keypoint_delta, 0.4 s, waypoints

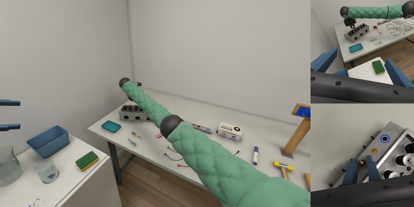R -115 549 932, 41 88 24, 73 -16 -66, 21. L -531 307 434, 69 39 61, 51 33 -79, 110. Camera 636, 0 51 86, 100 -1 0

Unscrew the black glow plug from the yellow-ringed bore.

R501500500514496486483503514 L500500500
